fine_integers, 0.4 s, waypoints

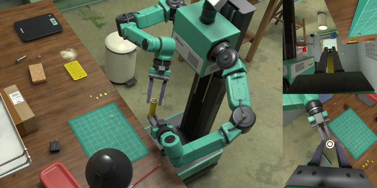R 396 157 159, 35 38 -86, 73 -69 -1, 36. L 402 169 71, -24 -88 -42, 97 -26 0, 14. Camera 991 853 1236, -40 -53 -75, -85 52 9
39622,15689,15855,-26023,-11179,-7122,3600,40216,16869,7139,17472,13419,-11224,1377

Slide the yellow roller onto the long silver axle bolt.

39618,15617,17032,-26007,-11177,-7144,4092,40219,16858,7163,17470,13416,-11226,0
